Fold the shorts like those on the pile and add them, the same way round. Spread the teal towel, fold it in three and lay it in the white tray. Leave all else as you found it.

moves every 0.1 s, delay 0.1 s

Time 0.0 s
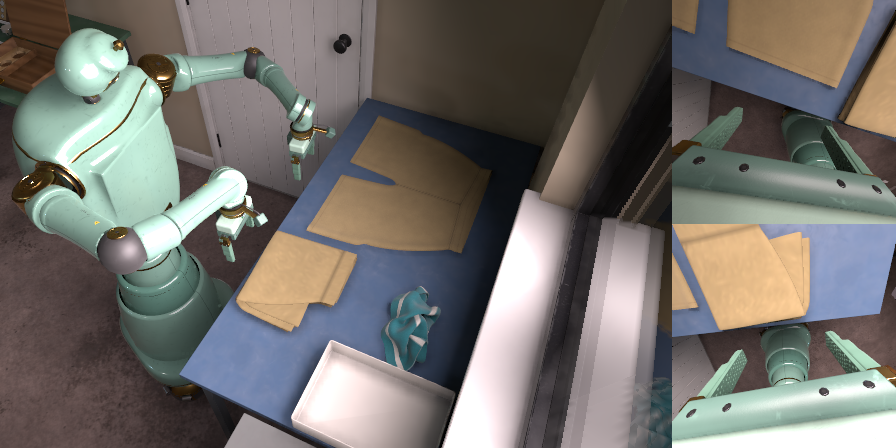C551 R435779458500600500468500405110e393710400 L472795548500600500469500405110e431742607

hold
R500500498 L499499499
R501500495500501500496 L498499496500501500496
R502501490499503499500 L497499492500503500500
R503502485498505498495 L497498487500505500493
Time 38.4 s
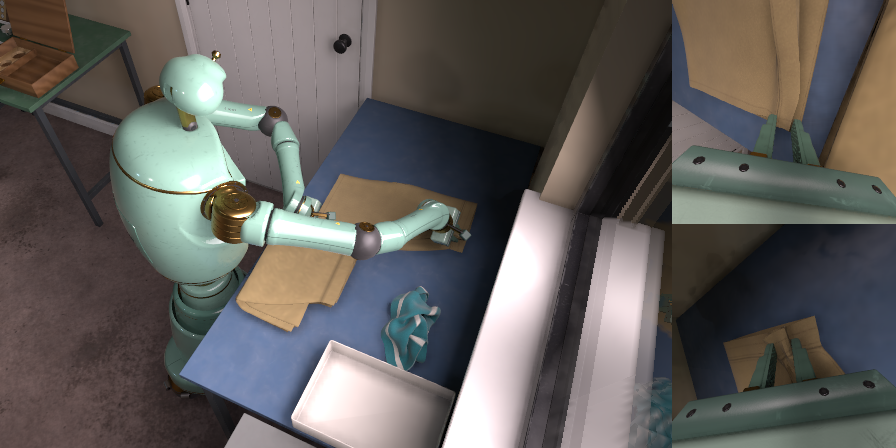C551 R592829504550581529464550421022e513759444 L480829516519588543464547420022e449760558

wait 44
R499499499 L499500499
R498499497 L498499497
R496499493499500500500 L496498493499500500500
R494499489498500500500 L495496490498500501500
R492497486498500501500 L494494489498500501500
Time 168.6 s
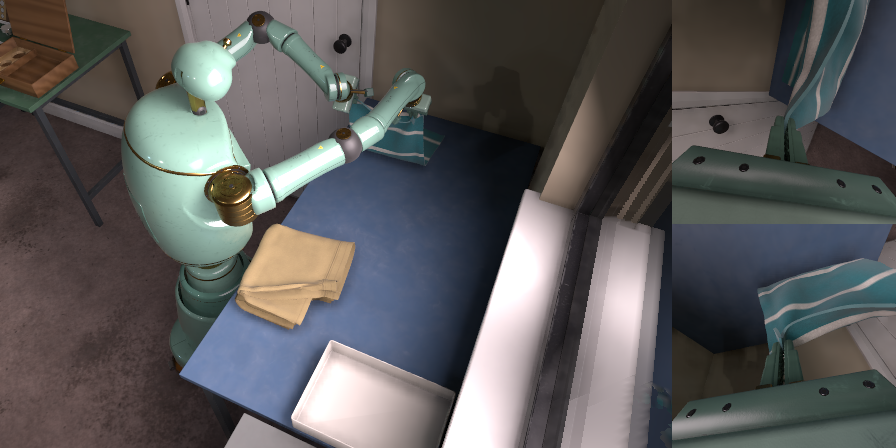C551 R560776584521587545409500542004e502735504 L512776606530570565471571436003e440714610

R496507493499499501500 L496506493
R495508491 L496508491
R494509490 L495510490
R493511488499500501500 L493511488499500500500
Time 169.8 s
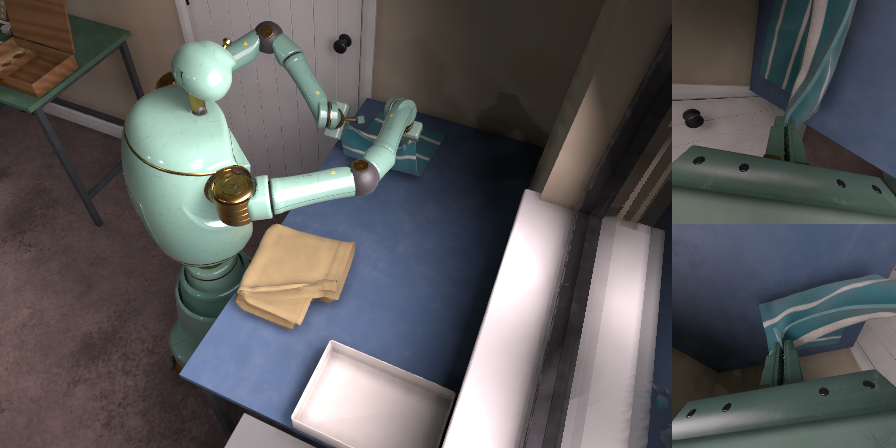C551 R553791569519589542409500542004e512741481 L505791591529572564471570435003e446718603

R492514485 L492514485499500500500
R492514485499499501500 L492513485
R493514486498499501500 L493513486
R493515486498500501500 L492514486499500500500
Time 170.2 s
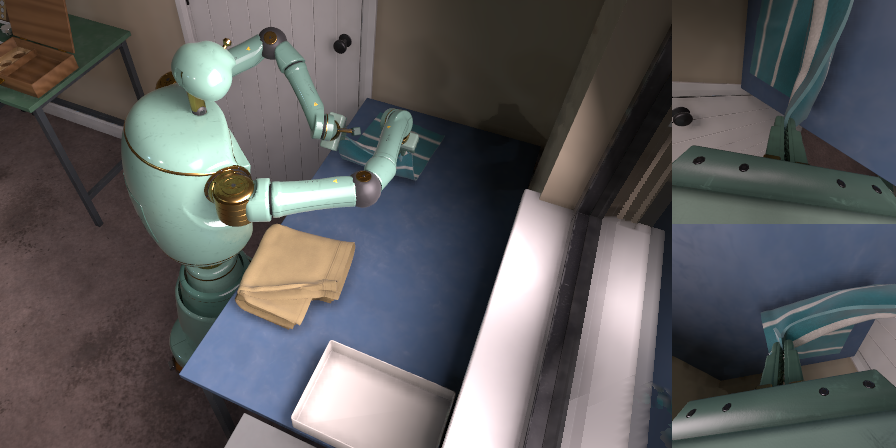C551 R550797563518590540409500541004e513744474 L502797584529572563470569434003e449720599

R492515485498500501500 L492515485
R493514485498499501500 L493514485
R493514485498499501500 L493514485499500501500
R493514486498500501500 L493514486
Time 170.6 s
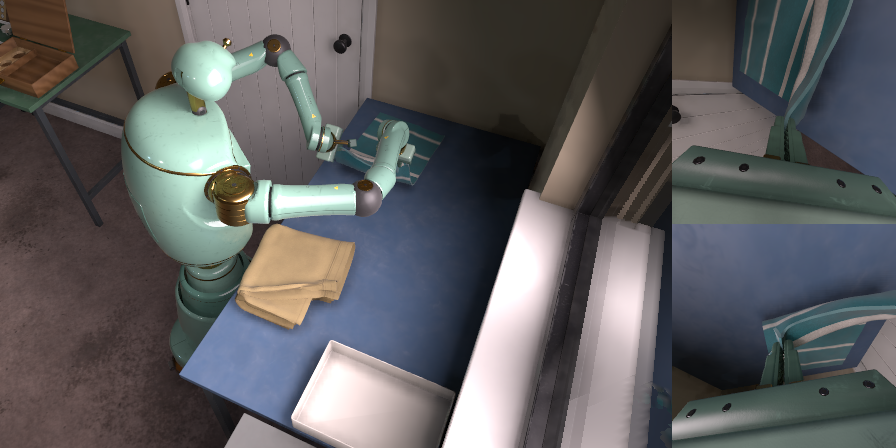C551 R547804556517591538409500541004e514746469 L499804578529572563470569434003e451723594

R493514486498500501500 L492514486
R492514486498500501500 L492513486499500500500
R492514485497500501500 L492513485
R493514485 L493514485e505517492
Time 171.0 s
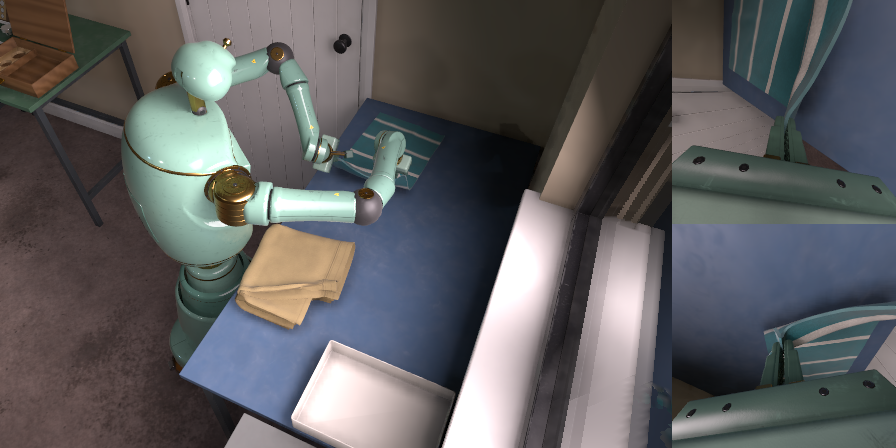C551 R544811550516592535409500541004e514749463 L496810572528573562469568433003e454727590

R493514485498500502500 L493513485499500500500e504520496
R492514485498500502500 L492513485e503517496
R492514485498500501500 L492513485499500500500e503517494
R492514485498499501500 L492512484e503522495
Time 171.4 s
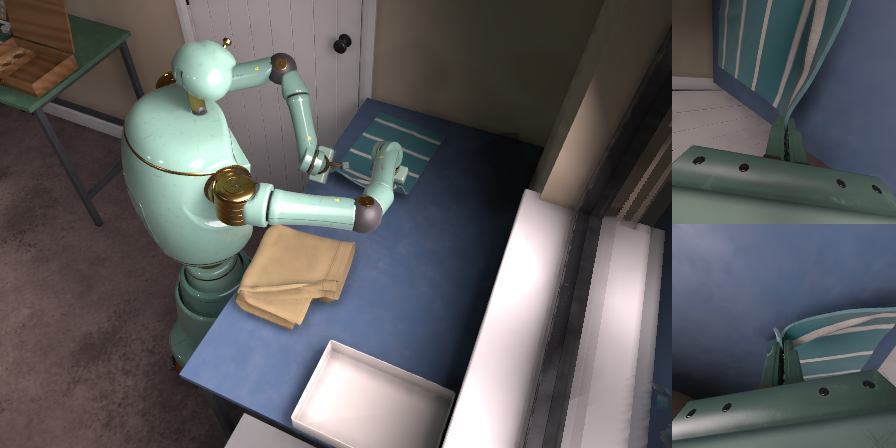C551 R541817544514594532409500541004e514751459 L493816565528574561469567433003e456734587

R493513485498499501500 L493511485499500500500e502522497
R493514485497500501500 L493512485498500501500e501521496
R492514485497500501500 L492512484e501518493
R492513484498500501500 L491511485499500500500e501518492
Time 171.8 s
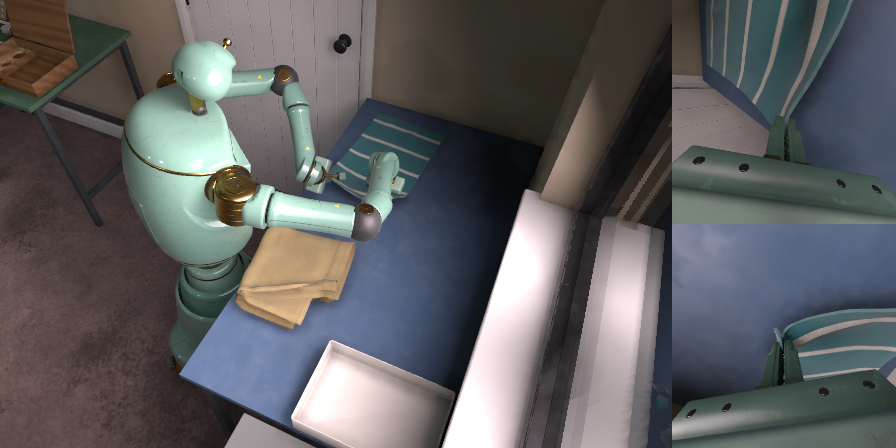C551 R538823537513595528409500541004e513753454 L490822558527575560469566431003e456743585

R492513484498500501500 L492510484499500500500e500519494
R493511485498500501500 L492509484e500516492
R492510485498499501500 L492509485499500500500e499516492
R492509485 L493508486499500500500e498517493
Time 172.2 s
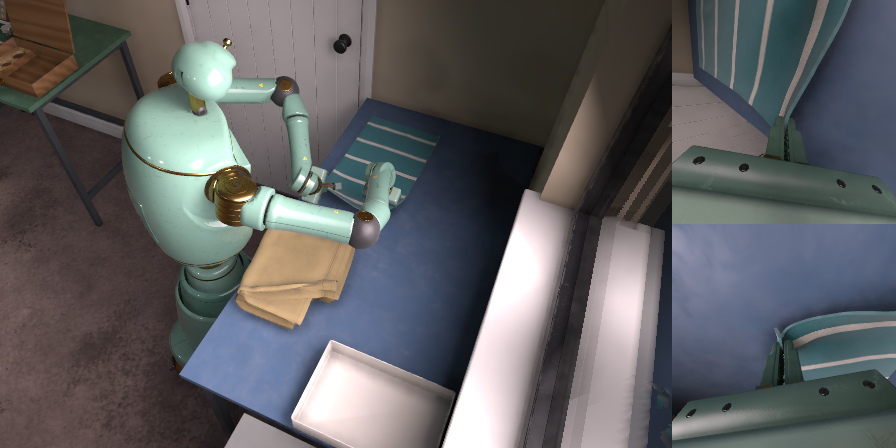C551 R535829530512596526409500541004e512755450 L487826552527576559469565431003e457750581

R493507487499500501500 L493506487e499513492
R494505489 L494505488e500510492
R495504490 L495504490e499509493
R496503492499500500500 L496502492e498509496
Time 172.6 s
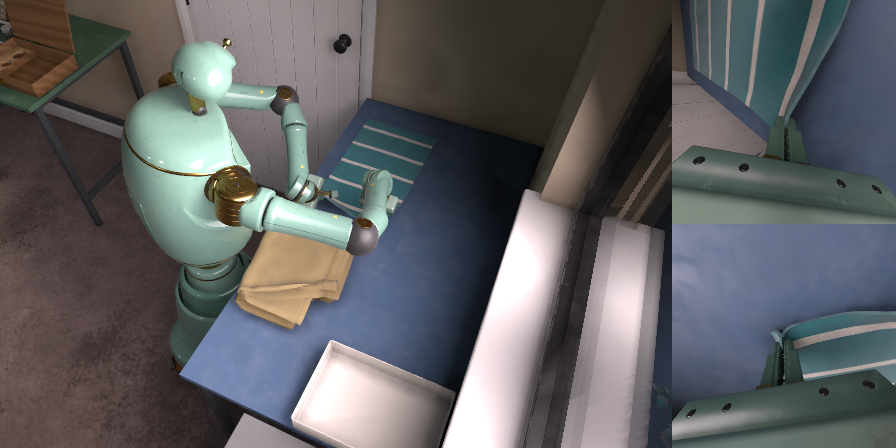C551 R533832525511596525409500541004e511756445 L485829546527576559468565430003e456756578

R497502493 L496502493e498508497
R497502496 L497502496e499506498
R498501498 L499501497
R499500499
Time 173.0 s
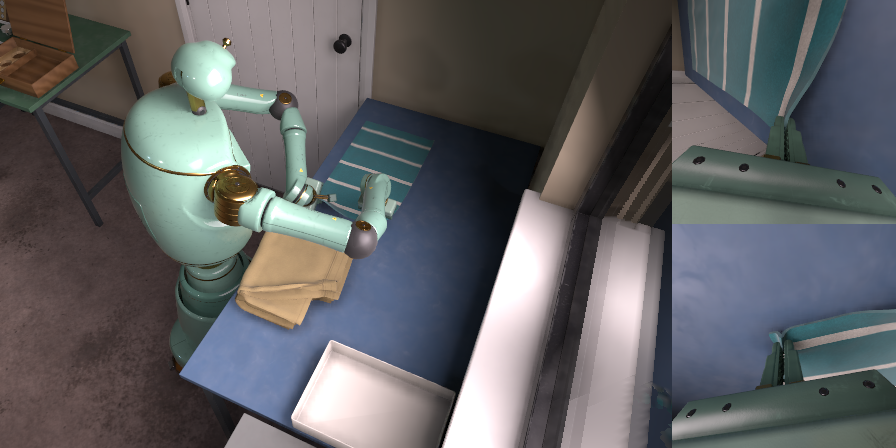C551 R532833522511597524409500541004e511756443 L484830544527576559469565430003e456759576

L499499500
hold
hold
hold
R499499500500500500531 L500500500500500500517
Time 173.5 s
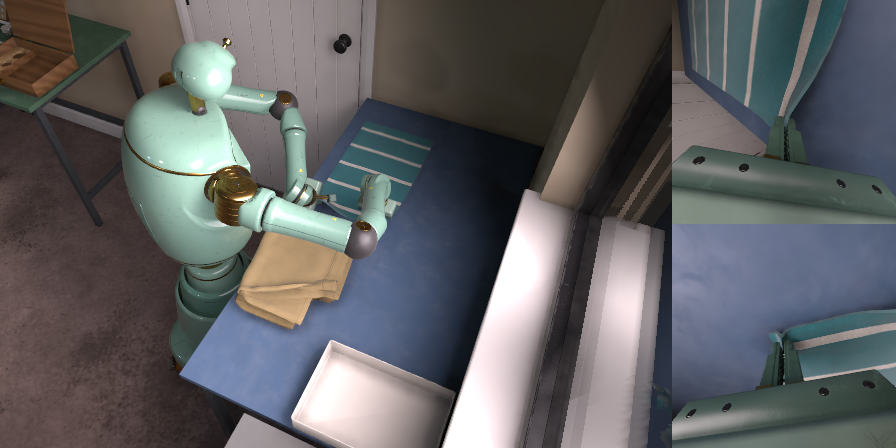C551 R532833522511597524409500541004e510756443 L484830544527576559468564430003e456759576

hold
L499499499
hold
hold
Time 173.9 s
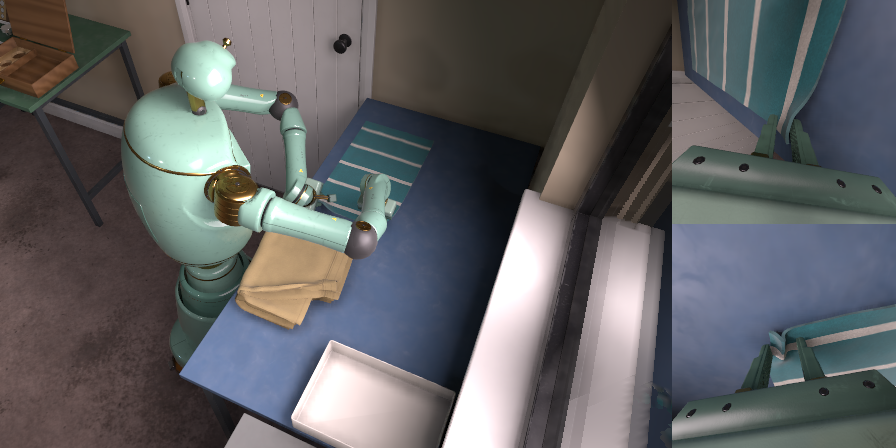C551 R531833522511597524409500541035e510756443 L484830544527576559468564430020e456759576

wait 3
R500498499 L499499499
R500495499 L498499497499500500500
R499491499499500501500 L496497493498500501500
R498487498498500501500 L495496490498500501500
R499483498497499501500 L494495488497500501500
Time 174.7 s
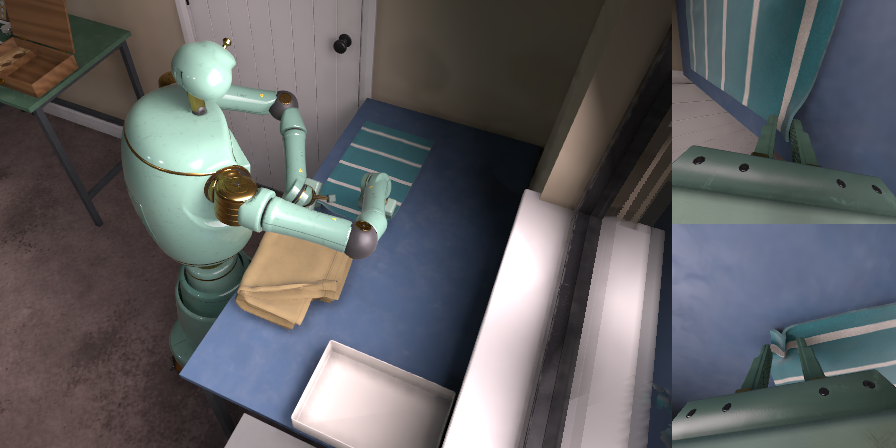C551 R531831522510597523409500541035e511755442 L483830542526577558468563429020e456759575

R499482497497499501500 L494494487496499502503
R499484498497497501500 L496493491496499502503
R499486498497493501503 L497493495496500502500
R500488499497489500500 L498492498496500502500
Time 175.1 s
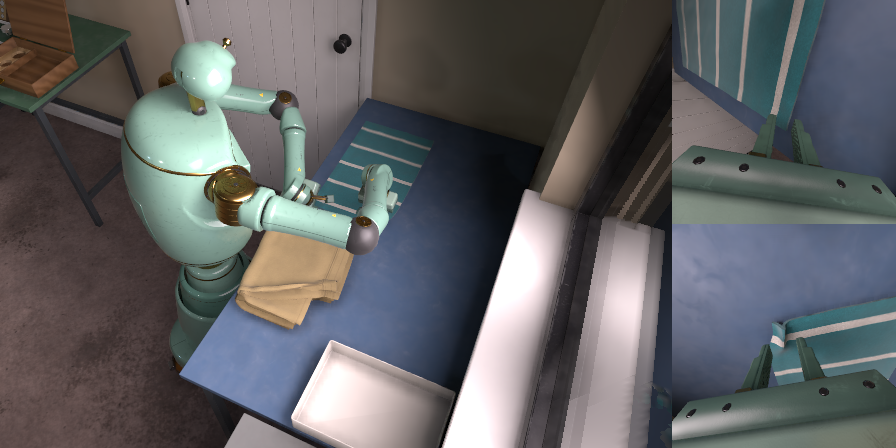C551 R531824521509598519408500539035e511750442 L481827537524581554467559426023e456757574

R500489500496487500500 L499492499495500503504
R499490500496487500500 L500492499495500503500
R499490500497486500500 L500492500495500502503
R500491499497486500500 L500492500495500502500
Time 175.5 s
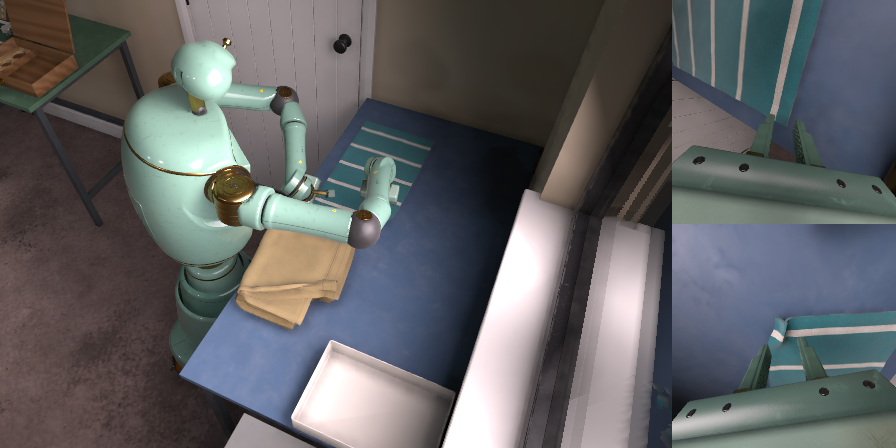C551 R531819521505599516403502522038e512747444 L481824536521585548465552422027e456756578

R500491499497487500503 L501492499496500502503
R500492500497487500500 L501493500496500502500
R501492500497486500500 L501492500495500502500
R501492500497486500500 L501492501495500502500
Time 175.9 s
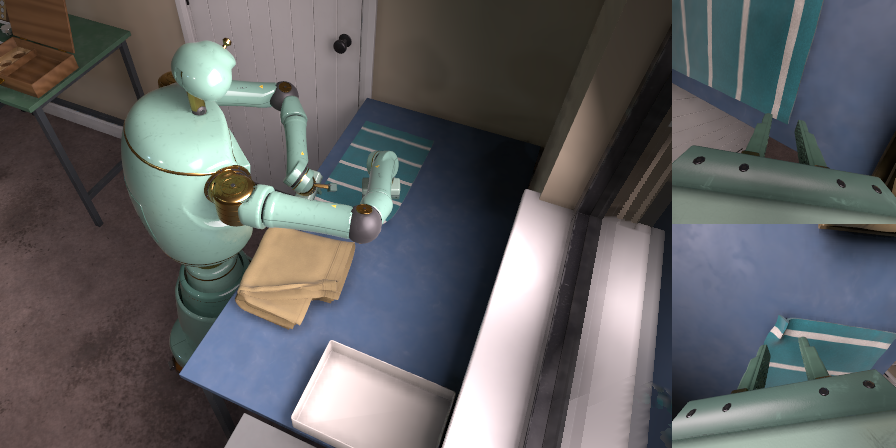C551 R531816520503599512400502502041e513743446 L481821536519589542464546419033e456754582

R500493500497487500500 L502492501495500502505e498502511
R501494500497487499500 L503492502495500502500e498503511
R501495500497486500503 L503492503496500503503e498501510
R502495500497486500500 L503491503496500503500
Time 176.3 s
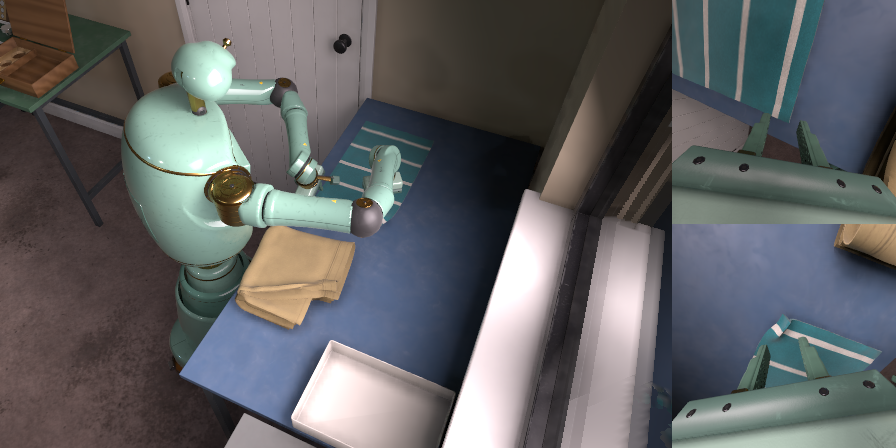C551 R532813520501600508402503481041e513741448 L482817537516593534462538416038e455755587

R502496500497487500500 L504491503495500502500
R502497501497487500500 L504492504495500502500
R501498502497488500500 L504493504496500502504
R501498501497490499500 L505493504497500501500
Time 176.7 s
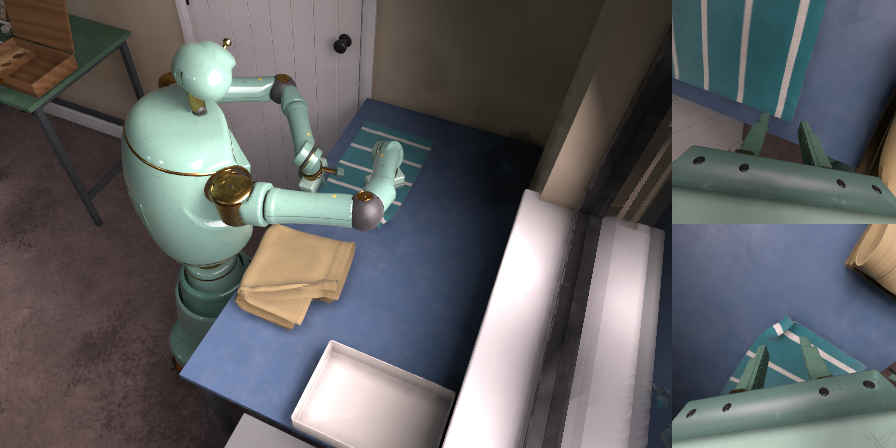C551 R533811521500600503408501461044e513738452 L484813538513595528461530413041e454755591

R501499500498492499500 L504494504498500501500
R501499501499495500500 L502496503498500501500
R500499501499497500500 L501498501
R500499500
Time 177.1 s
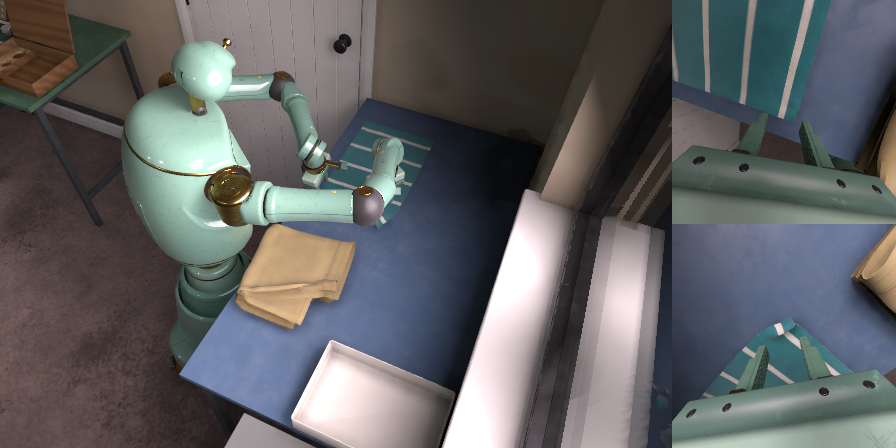C551 R533811521500600500413500450044e514737454 L485811540511597524460526412045e453754594

hold
hold
hold
R499500499500499500500 L499500501
R498501498500497500500 L499501503499500501500
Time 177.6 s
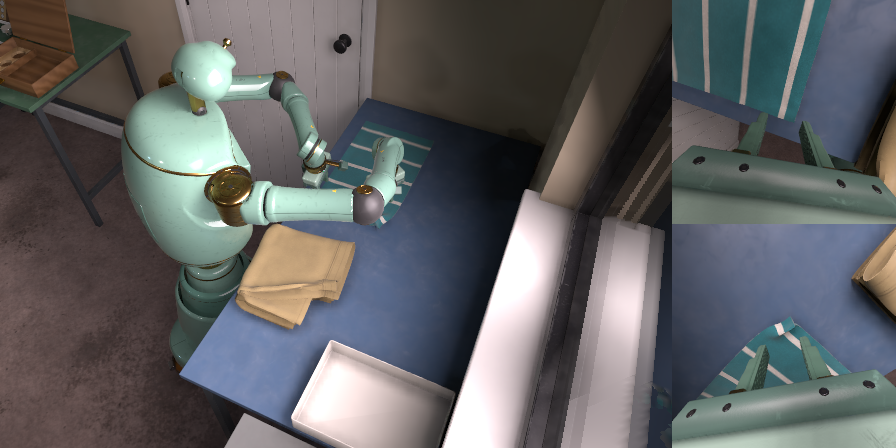C551 R534811521500600500414500449044e514737454 L486811540511597524460526412045e453754594

R497503496500494500500 L499503505497500501500
R496505494500491500500 L498505506496500502500
R495507493500489500500 L498507507496500502500
R495508493500487500500 L498509508495500502500
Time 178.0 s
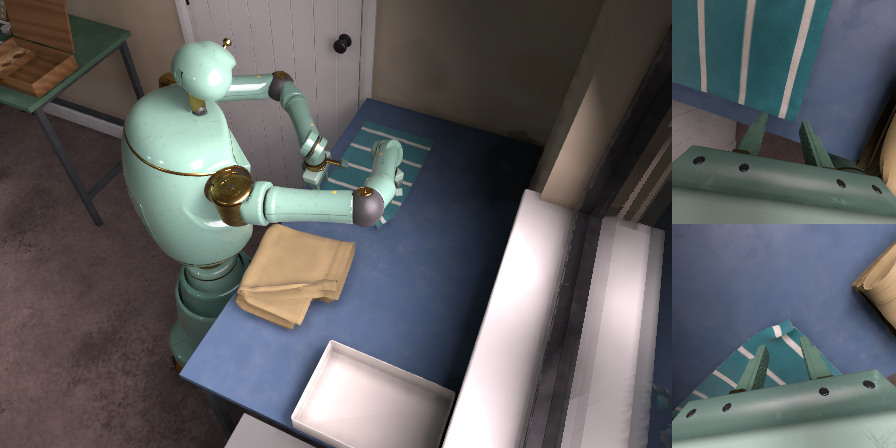C551 R533812519500600500419500442044e514737453 L485813542509598520460522411045e452757597

R495509493501487500500 L498510508495500502500
R496511493500487501500 L497511507495500503500
R497512493500487500500 L498511505495500502500
R497512494500487500500 L498512505495500502500e490518508
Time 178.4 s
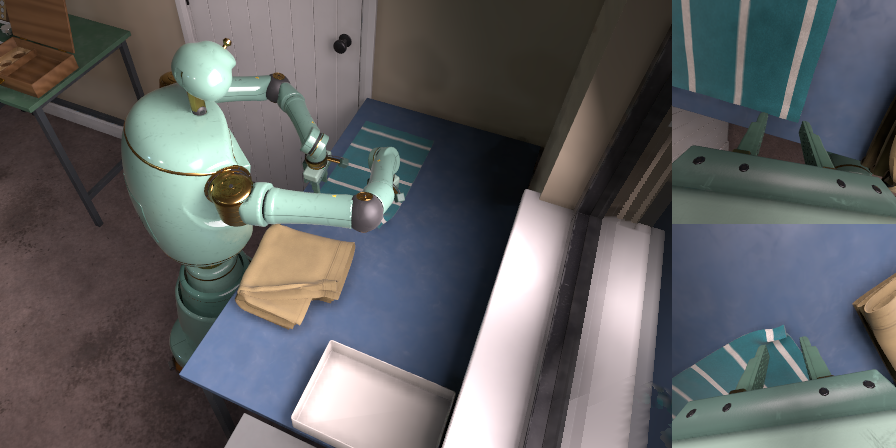C551 R531817516500600500432500427044e513739450 L484817545505599513459514410045e448762602

R497512495500486500500 L498512504495500502500
R498512497500486500500 L499513503495500503500
R498513497500487500500 L499513501495500503500
R499514498500488500500 L499513500495500502500
